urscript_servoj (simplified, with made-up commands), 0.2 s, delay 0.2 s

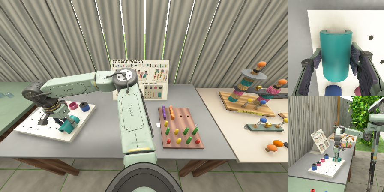R joints -6 104 -95 94 -76 85 -71, 551 428 50, 0 0 -100, 18 98 0, 56. Torso joints 617. Base. Head 0 42. Camera 238 -1 553, 74 0 -67, 0 -100 0
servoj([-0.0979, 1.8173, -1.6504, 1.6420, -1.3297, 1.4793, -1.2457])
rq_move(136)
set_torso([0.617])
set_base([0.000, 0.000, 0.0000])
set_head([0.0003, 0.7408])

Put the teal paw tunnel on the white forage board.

servoj([-0.0961, 1.8188, -1.6497, 1.6460, -1.3296, 1.4781, -1.2435])
rq_move(112)
set_base([0.000, 0.000, 0.0001])
set_head([0.0025, 0.7407])
